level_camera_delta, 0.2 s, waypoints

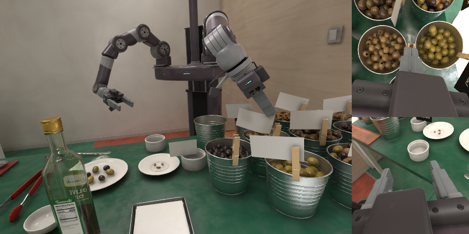R -272 208 945, 73 34 -59, -63 1 -78, 68. L 241 149 497, 57 81 -7, -24 8 -97, 0. Camera 376, -2 29 96, 100 7 0

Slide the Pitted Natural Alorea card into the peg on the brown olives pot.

R500500500500500500500 L500504500498497506501
